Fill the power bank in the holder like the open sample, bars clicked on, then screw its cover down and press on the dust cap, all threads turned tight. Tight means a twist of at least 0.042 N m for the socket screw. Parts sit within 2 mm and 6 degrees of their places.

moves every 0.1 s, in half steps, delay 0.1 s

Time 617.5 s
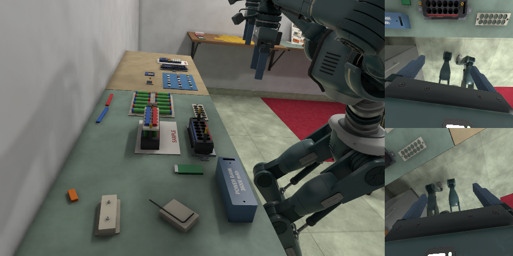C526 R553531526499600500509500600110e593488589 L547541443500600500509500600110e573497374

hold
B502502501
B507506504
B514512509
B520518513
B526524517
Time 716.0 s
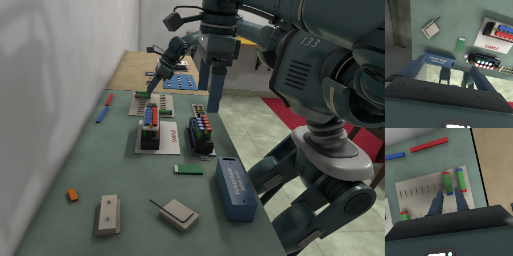C526 R458587510450587494488501599028e543519559 L508541377500600499487500599110e548497316

R500516498502498502500
R502524500
R500528500
R500526500
R500520500
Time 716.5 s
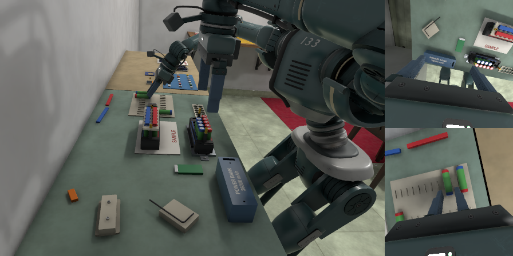C526 R458592510449586494487500599028e542520558 L508541377500600499487500599110e548497316

R500510500
hold
hold
R500500500500500500483
hold
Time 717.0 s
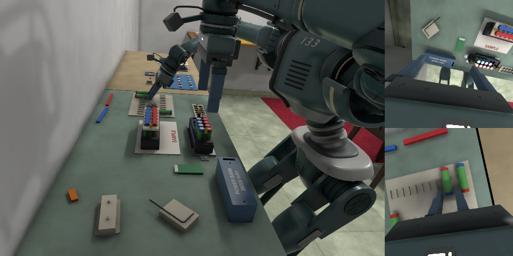C526 R459595510450586494487500599028e541521558 L508541377500600499487500599110e548497316

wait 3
R500500500500500500493
hold
hold
R500486500e504488501
R502472498
R507456489499504494500
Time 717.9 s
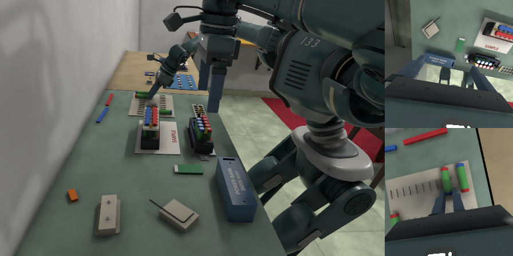C526 R459594510450586494487500599017e541520558 L508541377500600499487500599110e549497316

R515450479500508484500
R531460460500514471500
R548474439499520457500
R563478418498526444500
R575476404496532434500
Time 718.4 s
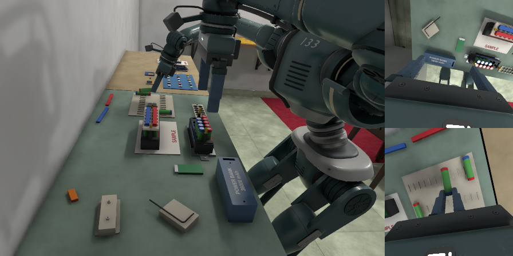C526 R466583501468595497498502600017e535515554 L508541377500600499487501599110e549497316

R581472395491534428500e424470428
R580470391487534429500
R580468387481534430500
R579466384476534431500
R577464384472536432500e469524464
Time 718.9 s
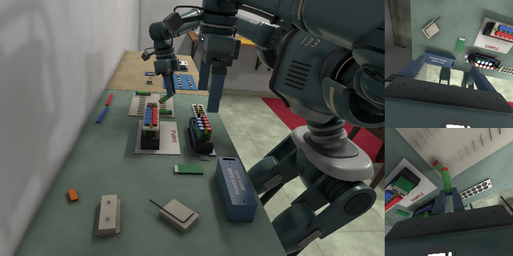C526 R487576473529595489530502596017e517509537 L508541377500600499487501599110e548497316

R572464389471534436500e477530474
R561466403471530446500e485538486
R547472416473526455500e491538494
R534488440481520467500e495534497
R521506460486514479500e497530497
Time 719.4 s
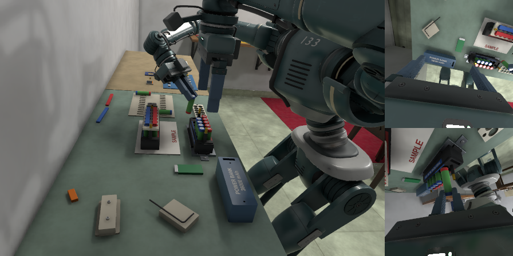C526 R505566446565561455556501583017e511517531 L508541377500600499487501599110e548497316

R511520480492508490500e498518498
R503526495e498516500
R500514500e500510500
R500506502
hold
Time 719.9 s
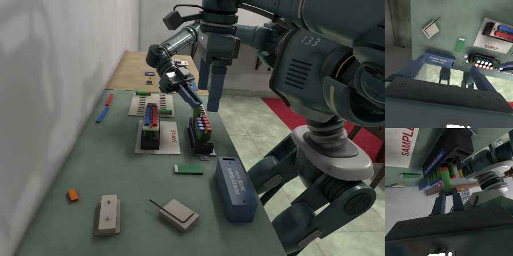C526 R508570440568551447561501579017e511522530 L508540377500600499487501599110e548496316

hold
hold
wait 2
R500500498
R503502497
R505504495498500500500
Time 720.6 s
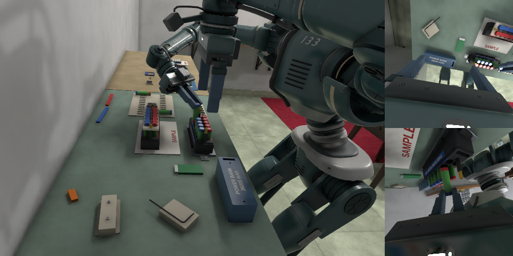C526 R508570440568551447561501579017e511523530 L508541377500600499487500599110e548497316

R507504495
R507506495
R505508497
R502510498
R500510500
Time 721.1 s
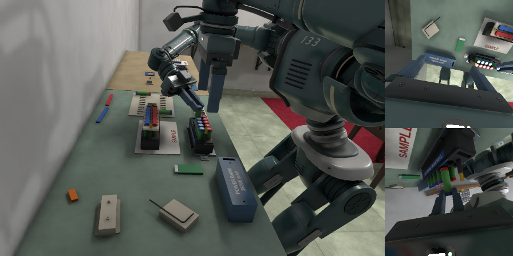C526 R509572439568551447561501579017e511524530 L508541377500600499487500599110e548497316

R500510500
R500510500
R500512500
R500512500
R500510500
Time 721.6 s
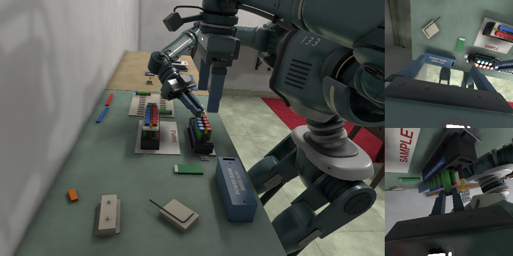C526 R509575439568551447561501579017e510525530 L508541377500600499487500599110e548497316

R500510500
R500510500
R500510500
R500510500
R500508500
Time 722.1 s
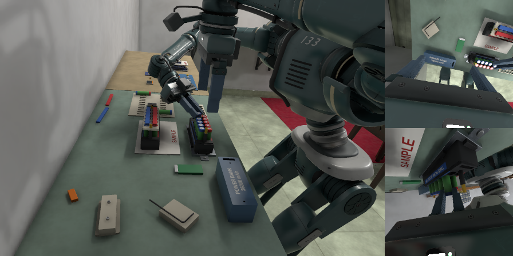C526 R509578439568551447561501579017e510527529 L508541377500600499487500599110e548497316

R500504500
R500502500
R500500500500500500510
R500500500500500500505
hold
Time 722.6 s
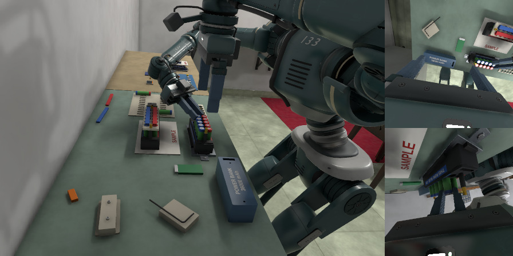C526 R509579439568551447561501579025e510527529 L508541377500600499487500599110e548497316

hold
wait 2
R495488503
R492478507
R489474514501498504500e503478507
R487480524504494509500e503474505
